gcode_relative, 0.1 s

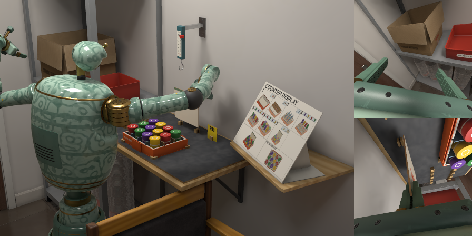R 633 -200 199, 15 58 -80, -97 24 -1, 2. L 186 632 422, 82 41 -41, 16 -84 -53, 110. Base. Camera -1296 -1655 1033, 72 59 -36, 63 -78 -1

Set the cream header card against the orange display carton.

T1 G91 G1 X-23.1 Y-1.6 Z8.1 A-0.3 B0.2 C0.1 S0.0
